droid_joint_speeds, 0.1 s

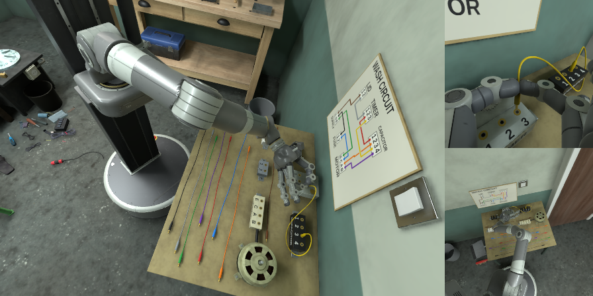R joints -1 80 47 91 54 -101 69, 786 283 83, 97 -15 -21, -14 -99 7, 0, tips 0 -11 159, 30 102 173, 0 8 161, -30 103 172. Torso joints 776. Base. Camera 706 -200 760, -31 45 -84, 71 70 11

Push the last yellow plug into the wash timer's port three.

[-0.03, 0.08, -0.06, -0.12, -0.08, 0.08, 0.00, 1.00, 0.000, 0.000, 0.000, 0.000, -0.011, 0.003, 0.000, 0.000, 0.000, 0.000, 0.000, 0.000, 0.000, 0.000, 0.000, 0.00]
